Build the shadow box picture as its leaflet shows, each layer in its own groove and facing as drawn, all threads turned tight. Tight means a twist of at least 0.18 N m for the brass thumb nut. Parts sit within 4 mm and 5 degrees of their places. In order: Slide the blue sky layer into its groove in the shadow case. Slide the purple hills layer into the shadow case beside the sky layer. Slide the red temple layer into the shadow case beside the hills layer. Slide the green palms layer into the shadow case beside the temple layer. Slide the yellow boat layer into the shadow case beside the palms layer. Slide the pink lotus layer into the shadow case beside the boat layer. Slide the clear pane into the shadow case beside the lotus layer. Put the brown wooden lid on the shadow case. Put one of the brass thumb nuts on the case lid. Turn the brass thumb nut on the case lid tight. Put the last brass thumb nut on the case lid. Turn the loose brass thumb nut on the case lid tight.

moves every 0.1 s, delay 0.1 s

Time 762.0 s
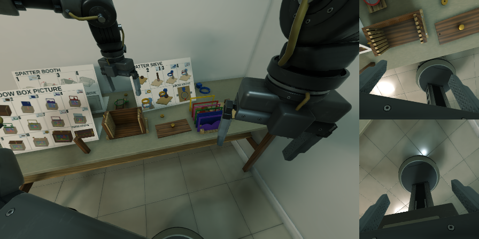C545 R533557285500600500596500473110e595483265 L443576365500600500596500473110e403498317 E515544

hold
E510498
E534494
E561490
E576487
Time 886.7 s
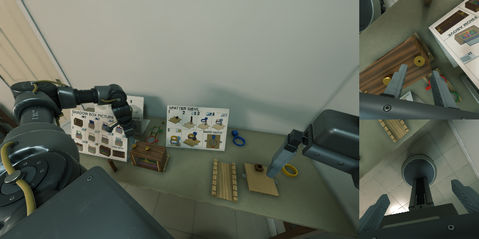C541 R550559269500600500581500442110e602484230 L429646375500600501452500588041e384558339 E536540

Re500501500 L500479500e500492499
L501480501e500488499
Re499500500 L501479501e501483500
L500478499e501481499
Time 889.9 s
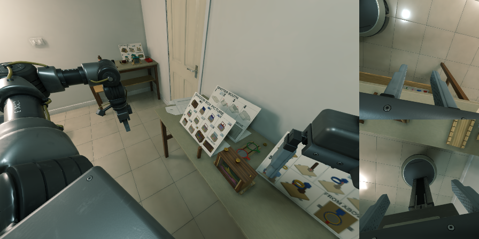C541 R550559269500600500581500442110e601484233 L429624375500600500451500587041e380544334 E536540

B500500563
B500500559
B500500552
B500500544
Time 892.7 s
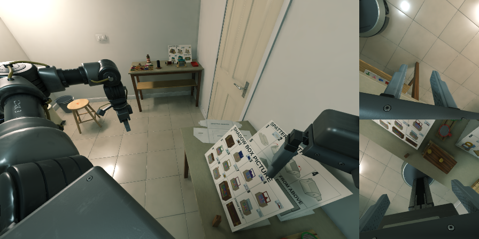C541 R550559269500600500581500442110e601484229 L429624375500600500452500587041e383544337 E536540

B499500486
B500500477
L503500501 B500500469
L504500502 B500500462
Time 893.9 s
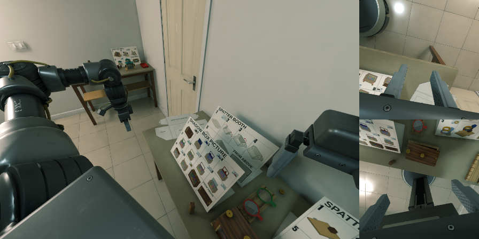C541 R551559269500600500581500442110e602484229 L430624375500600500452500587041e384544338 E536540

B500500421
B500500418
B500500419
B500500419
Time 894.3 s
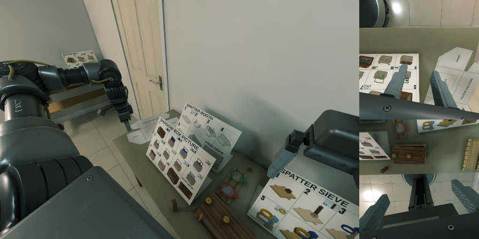C541 R551559269500600500581500442110e602484229 L430624375500600500452500587041e384543338 E536540

B500500419
B500500421
B500500424
B500500427
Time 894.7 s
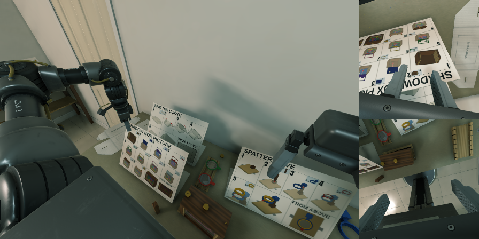C541 R551559269500600500581500442110e602484229 L430624375500600500452500587041e384543338 E536540

B500500432
B500500436
B500500440
B500500447
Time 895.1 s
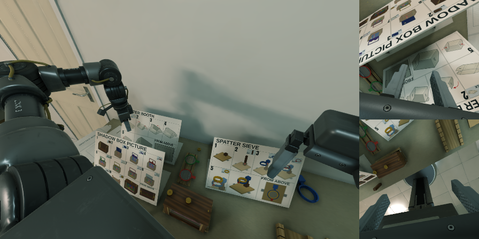C541 R551559269500600500581500442110e602484229 L430624375500600500452500587041e384543338 E536540

B500500453
L499500500 B500500460
B500500467
B500500474
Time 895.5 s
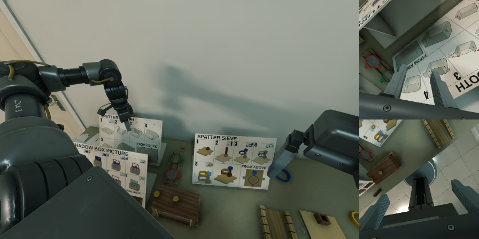C541 R551559269500600500581500442110e602484229 L429624375500600500452500587041e384543338 E536540

L499500499 B500500482
R499499501 L498500499 B500500490
hold
R499500500
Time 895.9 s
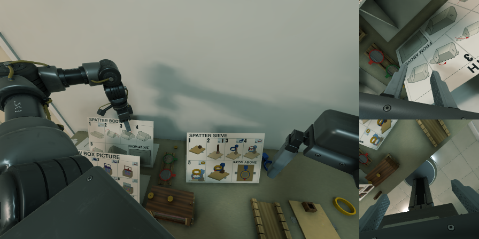C541 R551559269500600500581500442110e602484229 L429624375500600500452500587041e384544338 E536540

hold
hold
hold
L507500502500489500500
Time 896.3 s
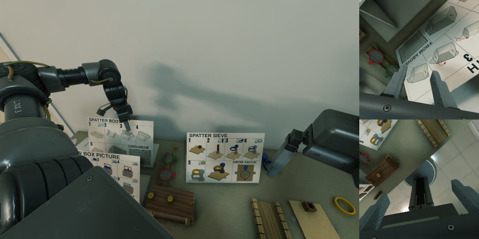C541 R551559269500600500581500442110e602484229 L429624375500600500452500587041e384544338 E536540

L513500505500476500500
L519500507500464500500
L523501509500455500500
L525501510500453500500
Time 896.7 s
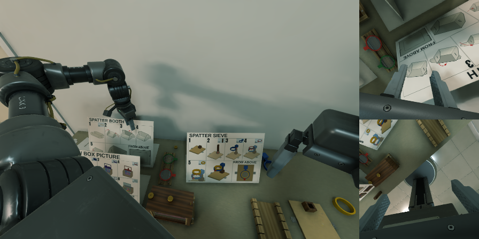C541 R551559269500600500581500442110e602484230 L434624377500600500426500567041e388541341 E536540

L526500510500451500500
L525500509500452500500
L525501509501451500500
L525501509501451500500
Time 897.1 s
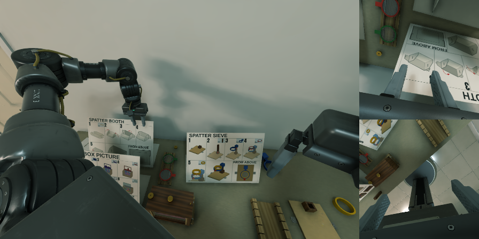C541 R550559269500600500581500442110e602484229 L445624381500600500400500503041e398538347 E536540

L525500510500451500500
L526500510500451500500e526496512
L526501509500451500500e526496511
L524502509500452500500e523500510
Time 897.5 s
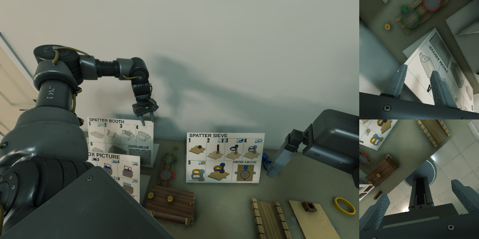C541 R551559269500600500581500442110e602484229 L456625385500600500424500435041e409536353 E536540

L524505509501452500500e524503510
L525513509501452500500
L525521510500452499500
L524528510500452499500
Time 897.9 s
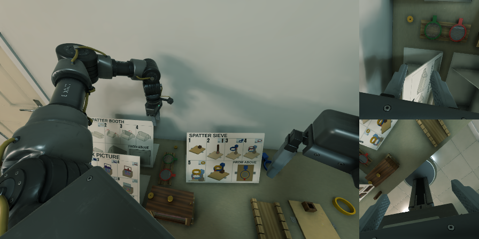C541 R550559269500600500581500442110e602484230 L465627389499600500477500403041e420538358 E536540

L525533510500452500500
L525535510500452500500e529522509
L525536509501451500500
L525535509501451500500
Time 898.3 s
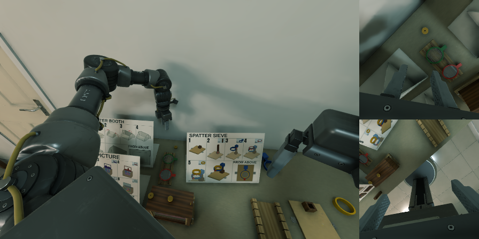C541 R551559269500600500581500442110e602484229 L478641394500600499555499416041e432547362 E536540

L525537509501453500500
L522545508500458500500
L517553507500465500500
L510558505501479500500e526538495
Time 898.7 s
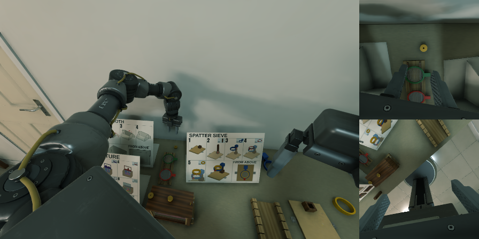C541 R550558269500600500581500442110e602484230 L488658398500600499596500471041e446562364 E536540

L504559502501492500500
L500548500
L499534500501500499500
L500516500
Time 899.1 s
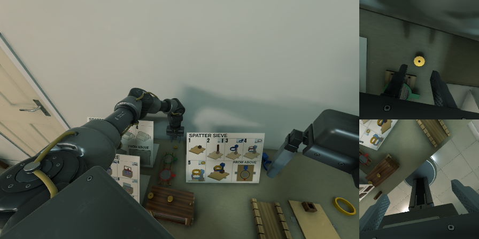C541 R550559269500600500581500442110e602484229 L491682398499600499599501490041e456578361 E536540

L500505500
hold
hold
hold
hold
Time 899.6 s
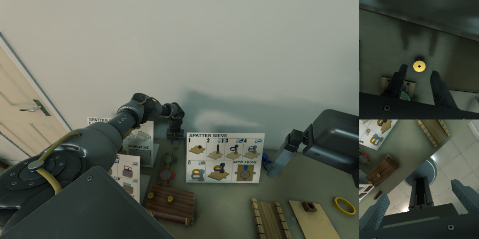C541 R550559269500600500581500442110e602484230 L491687399500600500600500490041e457582360 E536540

hold
L500499500
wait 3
L500512499
L501524499
L501525499
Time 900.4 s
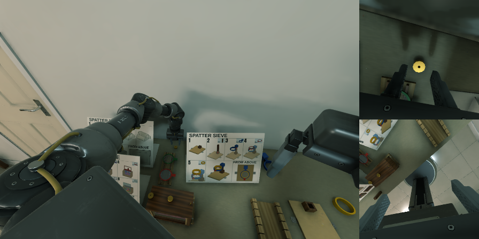C541 R550559269500600500581500442110e602484230 L491688399500600500599500490041e458583360 E536540

L500518500
L499510500
hold
hold
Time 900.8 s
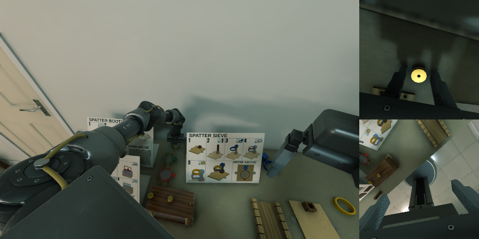C541 R550559269500600500581500442110e602484229 L491696398500600500599500490041e463590357 E536540

L500500500500500500460
L500500500500500500460
L500500500500500500460
hold
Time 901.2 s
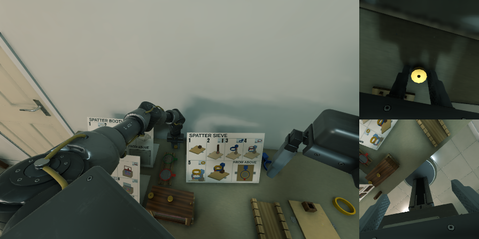C541 R550559269500600500581500442110e602484230 L491697398500600500599500490025e463590357 E536540

L500498500
L500490500
L500479500
L500464499
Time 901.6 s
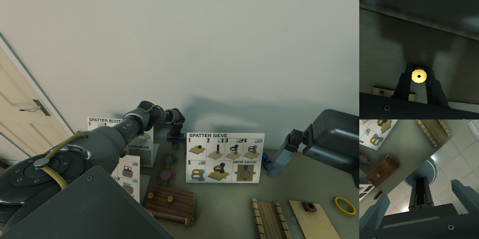C541 R550559269500600500581500442110e602484229 L491695399500600500599500490024e462589357 E536540

L500452499e480462513
L500445500
L500445499
L500456499
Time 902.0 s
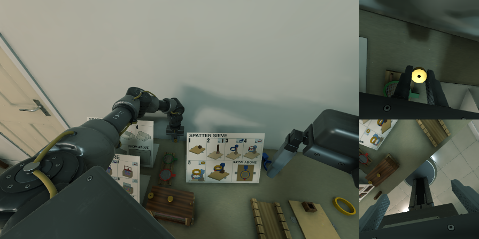C541 R551559269500600500581500442110e602484229 L491676399500600501599500490024e453574362 E536540

L500468500
L500484500
L500495500
hold
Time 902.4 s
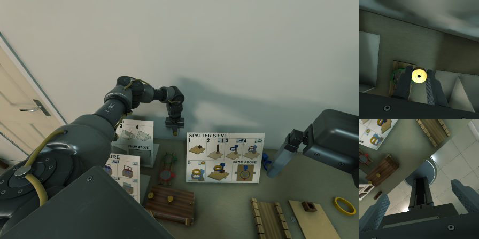C541 R550559269500600500581500442110e602484230 L491662399500600500599500490024e449565364 E536540

hold
L502486494500503500500
L503472487500506500500e490478501
L504458477500511500500
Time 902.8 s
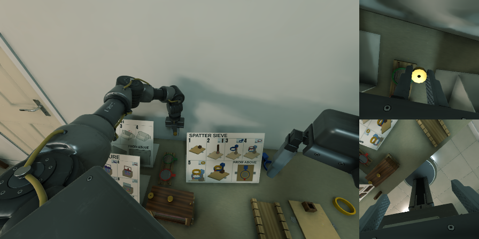C541 R550559269500600500581500442110e602484229 L491660397500600500599500488024e448564363 E536540

L505451468500515501500
L507449464499517501500e488464498
L508451460499519500500e493455495
L509459454499522500500e496458494
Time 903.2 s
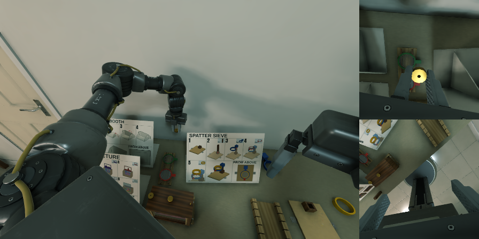C541 R551559269500600500581500442110e602484230 L494641386500600501595500469024e441551363 E536540

L509470448499524501500e499472495
L511488443499527501500e507486498
L511506440499529501500e516497500
L512517439499529500500
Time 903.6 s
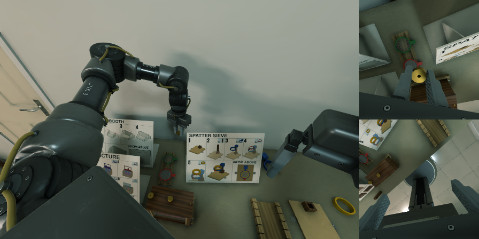C541 R550559269500600500581500442110e602484230 L498628364500600501578501438024e441537362 E536540

L512520440499529500500
L512520441499529500500
L512521440499529500500
L512521440499528500500
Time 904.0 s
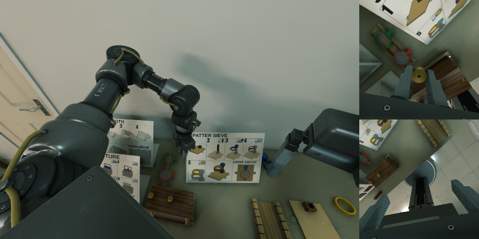C541 R551558269500600500581500442110e602484229 L503635338500600501544501410024e454540362 E536540

L511520441500528500500e559516491
L511520441500528500500e564519485
L511519444499526500500e564522478
L509515455499521500500e551520479
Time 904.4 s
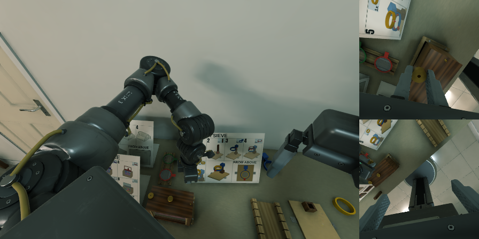C541 R550559269500600500581500442110e602484229 L507644313500600501503501400024e479548358 E536540

L506510468500515500500e538512482
L502506483500508500500
hold
hold
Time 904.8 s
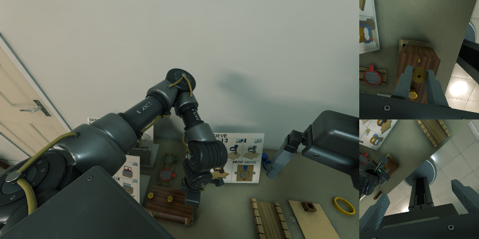C541 R550559269500600500581500442110e602484230 L510650298499600501480500402024e496555351 E536540

hold
L500511501
L500523501
L499527501
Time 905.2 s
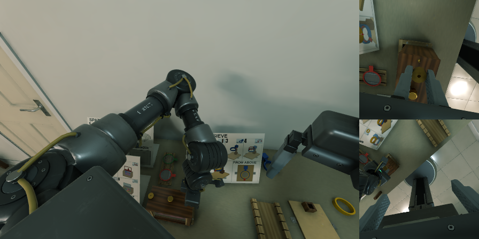C541 R551559269500600500581500442110e602484230 L510652298500600500479500402024e496557351 E536540

L499525501
L499518500
L500511500
L500507500
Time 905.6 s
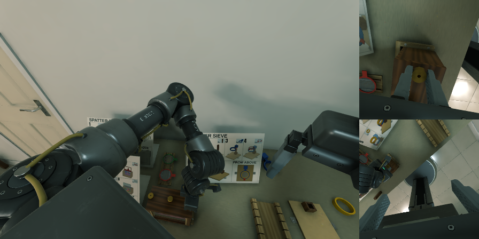C541 R550559269500600500581500442110e602484230 L510662298499600500479500402024e495567351 E536540

L500506500
hold
L500502500
hold
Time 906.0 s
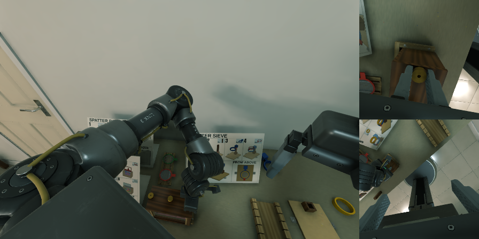C541 R550559269500600500581500442110e602484230 L510664299500600500480500402024e494569351 E536540

hold
hold
hold
hold
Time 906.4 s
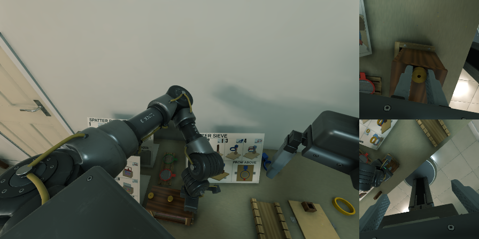C541 R550559269500600500581500442110e602484230 L510664299500600500479500402023e494569351 E536540

L500502500499524500500
L500502500499547500500
L499502500500556500500e502500499
L499502500500556500500
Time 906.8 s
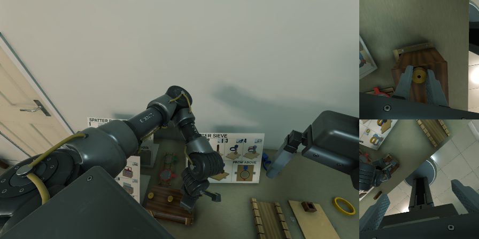C541 R550559269500600500581500442110e602484230 L510664299500600500440500420022e494570351 E536540

L499502500500557500500
L500502500500558500500
L500502500500558500500e500501501
L500502500499558500500
